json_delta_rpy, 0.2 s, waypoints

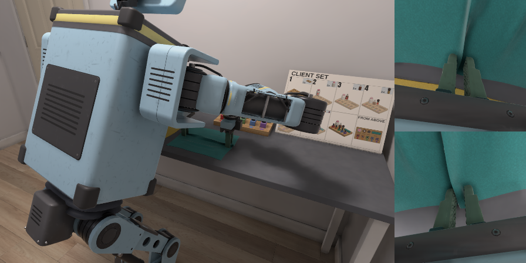R 399 -209 814, 0 0 -100, 99 16 0, 14. L 370 1 814, 0 -1 -100, -99 -15 0, 12. Base. Camera -396 -609 1314, 73 52 -45, 58 -81 1

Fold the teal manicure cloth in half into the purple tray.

{"right": {"position": {"x": 0.8, "y": -0.7, "z": -2.0}, "rotation": {"roll": 0.0, "pitch": 0.1, "yaw": 0.0}, "grip": 0.10}, "left": {"position": {"x": 0.4, "y": 0.3, "z": -2.0}, "rotation": {"roll": 0.3, "pitch": 0.3, "yaw": 0.0}, "grip": 0.09}}
